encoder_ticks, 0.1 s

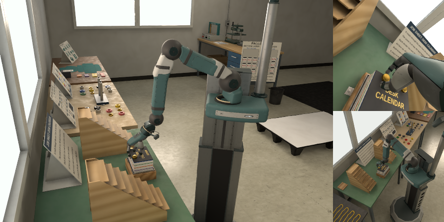R joints 71 56 118 -32 0, 232 -456 961, 0 0 -100, 32 -95 0, 15, tips 15 26 125, 16 68 126, 6 44 74. Torso joints 878. Base. Camera 1455 -83 1750, -91 -16 -38, -18 98 2
2857,2688,3395,1686,2049,15,15,26,125,16,68,126,6,44,74,878,0,0,2048

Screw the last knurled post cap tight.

2860,2689,3394,1687,2047,16,15,25,125,16,68,126,6,44,75,878,0,0,2048
